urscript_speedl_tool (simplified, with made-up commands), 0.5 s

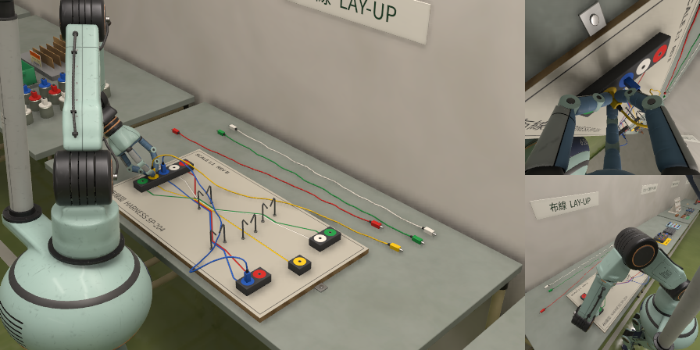R -323 1004 1656, 61 77 -17, 75 -64 -19, 7, tips 0 -9 142, 11 6 145, -11 6 146. Base. Camera 1044, 0 52 85, 100 1 0

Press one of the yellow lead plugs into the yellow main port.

speedl(in_tool([0.000, 0.008, -0.009, 0.00, 0.00, 0.00]), a=5)
rq_move(255)
set_thumb([0.000, -0.014, 0.007])
set_index([0.041, 0.015, 0.025])
set_middle([-0.042, 0.019, 0.025])
set_base([0.000, 0.000, 0.000])
